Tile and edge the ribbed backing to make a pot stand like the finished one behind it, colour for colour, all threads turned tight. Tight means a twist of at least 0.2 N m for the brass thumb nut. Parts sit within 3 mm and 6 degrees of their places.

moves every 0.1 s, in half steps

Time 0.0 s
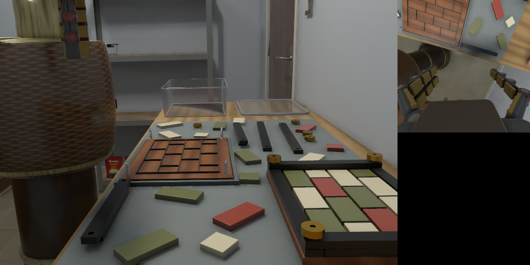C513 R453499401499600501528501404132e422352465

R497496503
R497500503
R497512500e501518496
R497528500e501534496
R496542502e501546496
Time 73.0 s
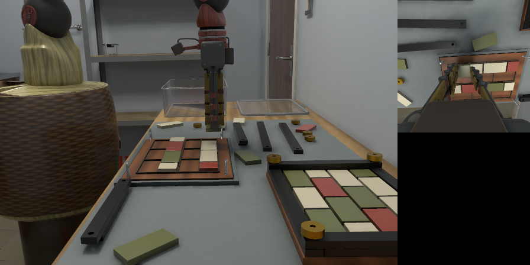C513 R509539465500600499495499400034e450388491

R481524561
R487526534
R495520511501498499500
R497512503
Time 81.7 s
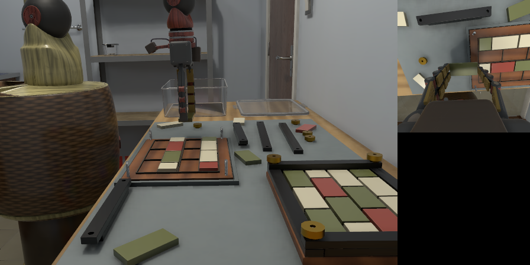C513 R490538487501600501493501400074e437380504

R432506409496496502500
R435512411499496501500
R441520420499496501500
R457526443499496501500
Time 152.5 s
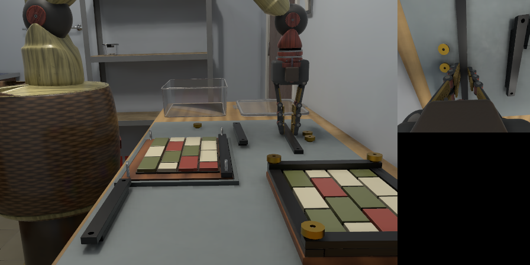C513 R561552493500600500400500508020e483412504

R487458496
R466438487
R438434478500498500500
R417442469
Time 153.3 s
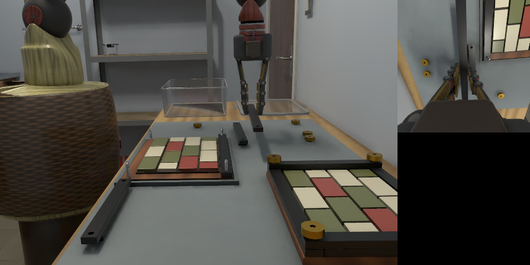C513 R533535482501600501400501507020e462392500

R395482457499498501500
R394486458
R394488458499498501500
R393492457
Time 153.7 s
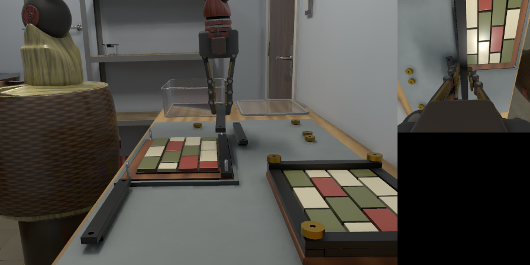C513 R512532473501600501400501506020e448384497

R395494457
R394496458497498503500
R394498458
R393502457499498501500
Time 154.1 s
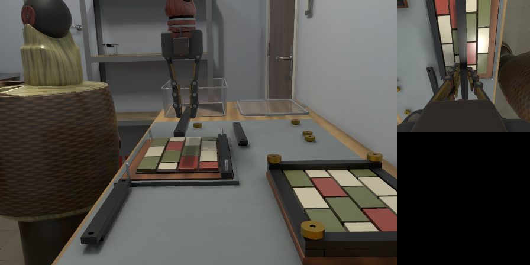C513 R491532464501600500400501505020e436380495

R394506455499498501500
R397512458
R408516463
R434520474500498503500
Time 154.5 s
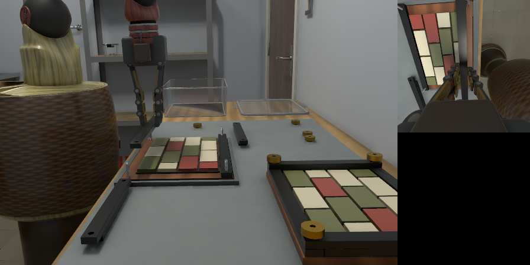C513 R473535456501600500400501504020e427378492

R460524484
R481520493
R491512497
R497504500497500500500
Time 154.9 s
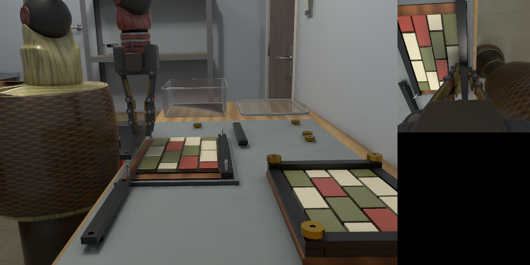C513 R468539454500600501400500503020e428380489

hold
hold
hold
hold
R497500500
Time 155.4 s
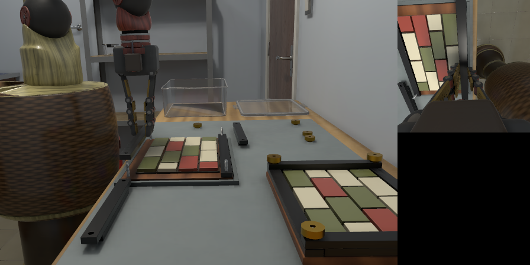C513 R468540454500600500400500503020e428380489

R499504501
R499504501
R499504501
R497506500
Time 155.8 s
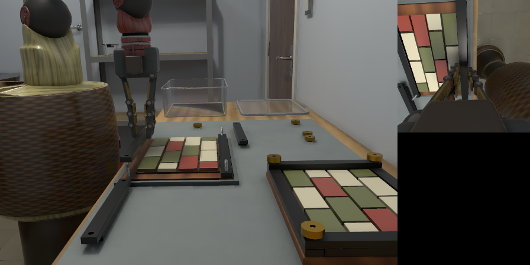C513 R468541454500600500400500503020e429381488

R496508502
hold
hold
hold
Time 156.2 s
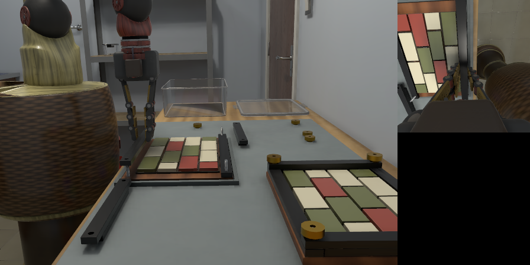C513 R468542454500600500400500503020e430382487

R499504501
R497514500
R497518500
R497516500
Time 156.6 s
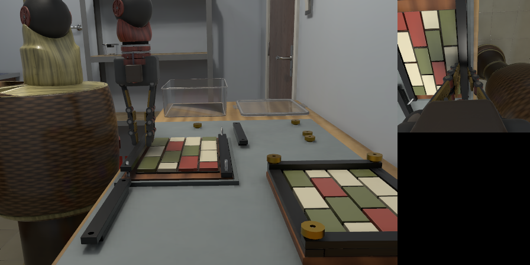C513 R468545454500600500400500503020e432383485

R497510503
R497506503
hold
R497498500
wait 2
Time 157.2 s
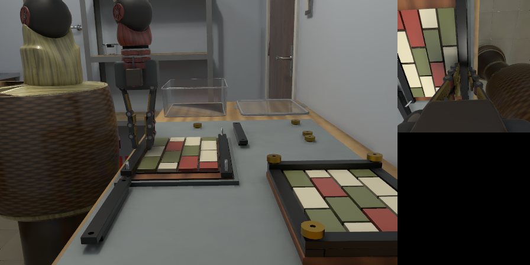C513 R468547454500600500400500503020e433384484

R499496501500500500510
R499496501500500500509
hold
hold
hold
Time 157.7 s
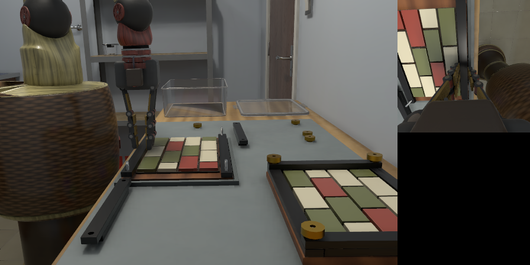C513 R468547454500600500400500503023e433384484

hold
R496498502
hold
hold
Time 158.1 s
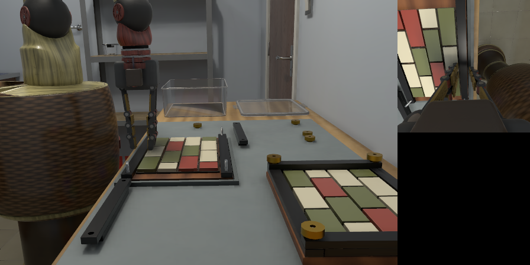C513 R468547454500600500400500503029e433384484

hold
R500478503500500500507
R506458505
R532446522
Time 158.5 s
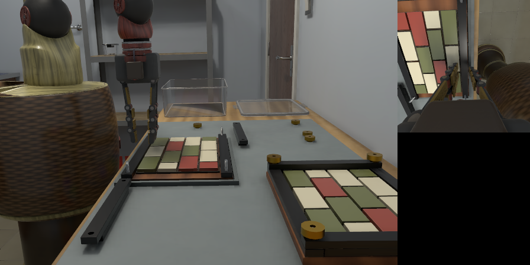C513 R469542455500600500400500503029e431382487

R561452541
R584464557
R594476561501498499500
R597486564
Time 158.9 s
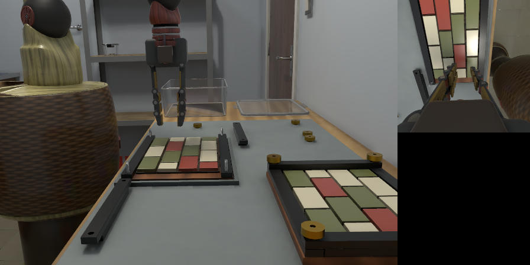C513 R484536464499600499400499503036e434380494

R597490564
R595494565
R595498565501498499500
R595504565
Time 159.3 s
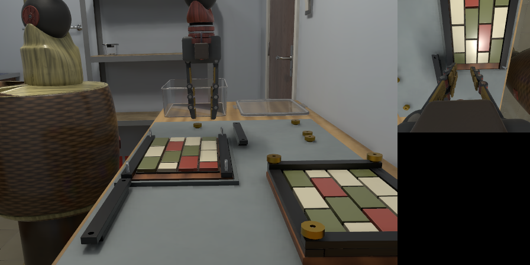C513 R506536478499600499400499501036e444383498

R597508564
R594514561
R585518555
R558526541503498497500
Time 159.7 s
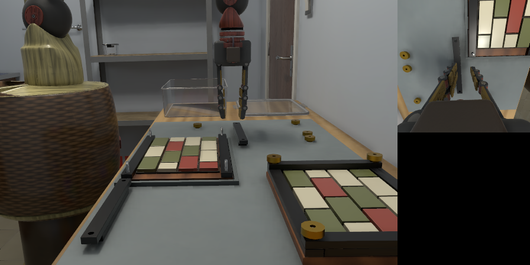C513 R525539490499600499400499501036e457389503

R535528524
R512522511
R502512504
hold
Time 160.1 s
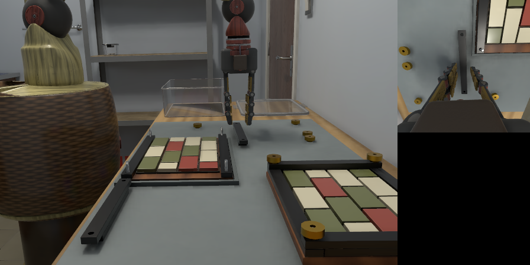C513 R528544492500600500400500500036e462393504

R497500500
hold
hold
R499508501
R499516501
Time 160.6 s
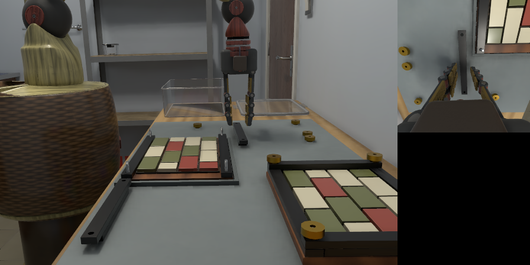C513 R528544492500600500400500500036e462393503

R499522501
R500518500
R499514501
R499506501
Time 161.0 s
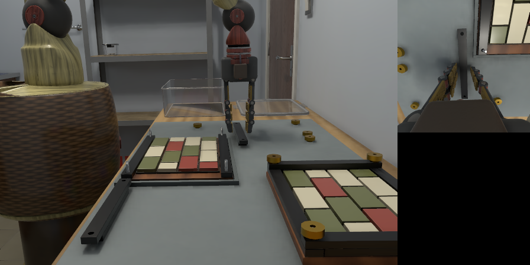C513 R528549492500600500400500500036e465396503

Re518502501
R497498500
hold
R496498502499500501476
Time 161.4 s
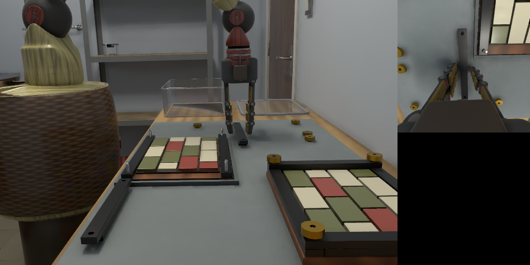C513 R528550492500600500400500500036e466396503

hold
hold
hold
hold
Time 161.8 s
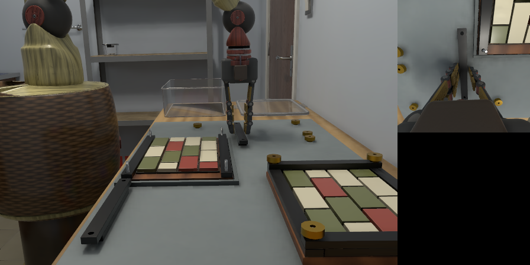C513 R528550492500600500400500500023e466396503

hold
hold
hold
hold
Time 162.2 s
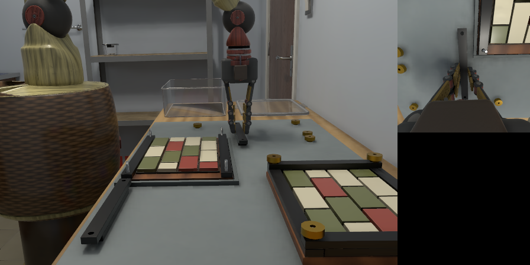C513 R528550492500600500400500500020e466396503

hold
hold
hold
R497478497501494499500
R493458490501488499500
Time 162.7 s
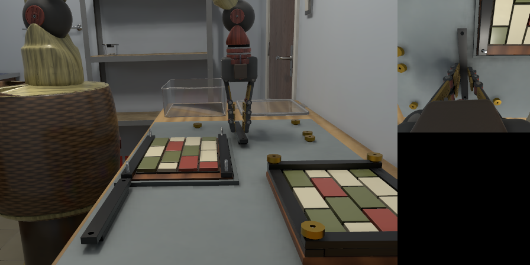C513 R528547492500600500400500498020e465395503

R485442472500476500500
R475444454499466501500
R467454439499460501500
R463464432500460500500
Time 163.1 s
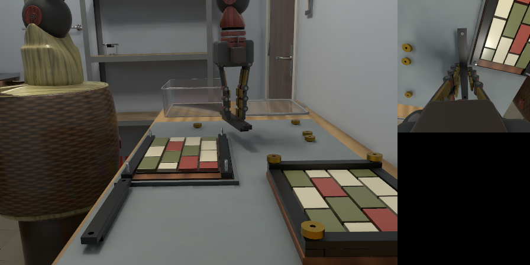C513 R523538482500600500403500474020e457389500

R462474429500460500500
R464476428497460500500
R462482426497460500500
R462482426497460500500
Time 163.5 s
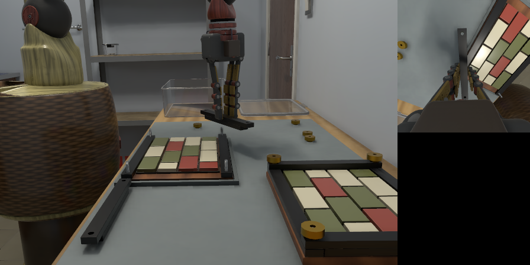C513 R516534466501600501414501448020e451386494

R461486425499460501500
R462488426499460501500
R462492426497460500500
R461494428497460500500
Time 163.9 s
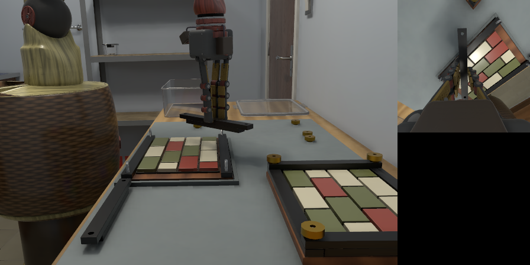C513 R508533451500600501432501426020e447385487

R460494426497460500500
R461494425499460501500
R461498425499460501500
R461500428497460500500
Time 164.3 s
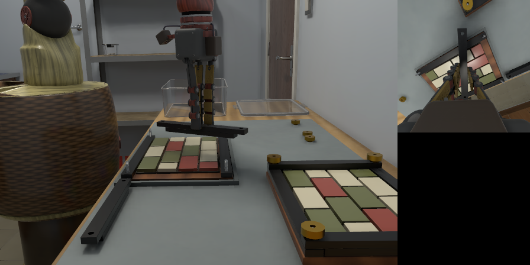C513 R501533435500600501456501410020e444386480

R461502428497460500500
R461504428497460500500
R461510428499460501500
R464514430499462501500
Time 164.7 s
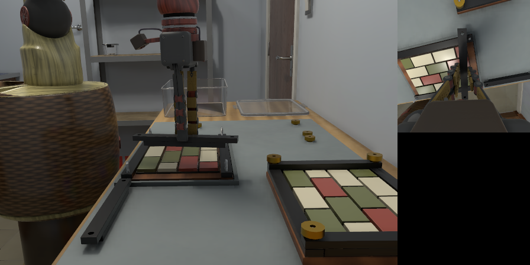C513 R493535420500600501483501401020e442389472

R471518446497468500500
R481522465497478500500
R490518488497488500500
R496512499
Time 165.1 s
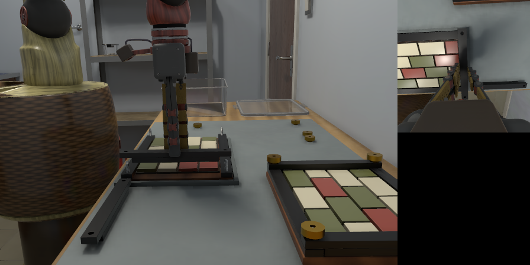C513 R490539414500600500497500400020e442392466

hold
R499498501
R497498500
hold
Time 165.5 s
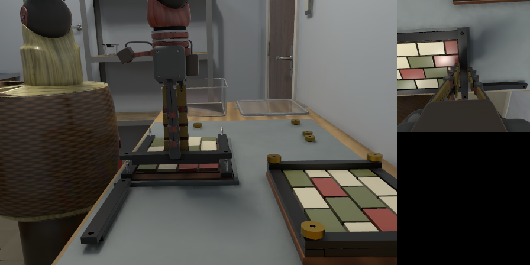C513 R490540414500600500497500400020e442393466

hold
hold
R497498503
R497500503
R499502501
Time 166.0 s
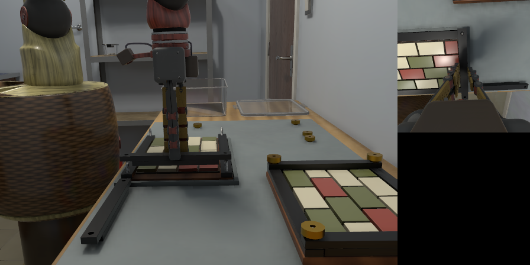C513 R490541414500600500497500400020e443393466

R499504501
R499506501
R497506500
R497502500
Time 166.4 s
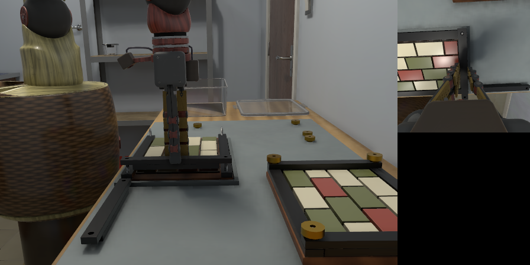C513 R490543414500600500497500400020e443394465

hold
hold
hold
R499508501
R499518501
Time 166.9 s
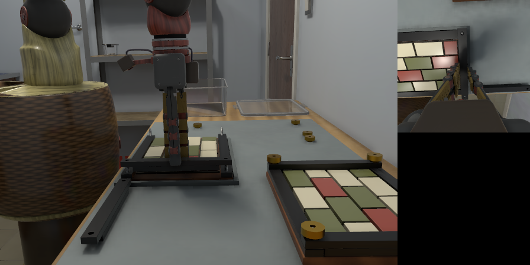C513 R490544414500600500497500400020e444394464

R497520503
R497508500
hold
hold
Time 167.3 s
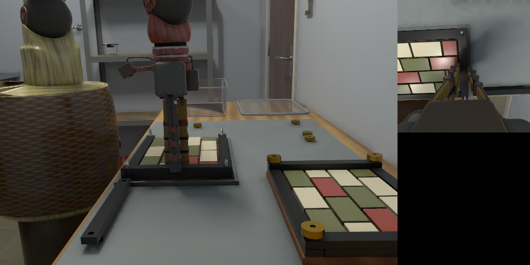C513 R490546414500600500497500400020e445396463

hold
R499496501
R499498501500500500510
R499498501500500500509
hold
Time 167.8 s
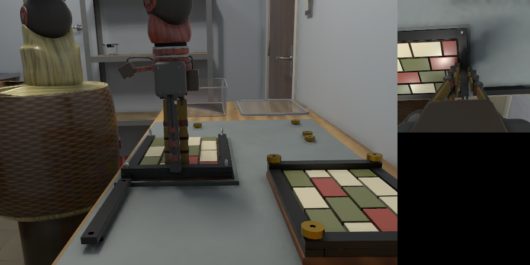C513 R490546414500600500497500400021e445396463

hold
hold
hold
hold
hold
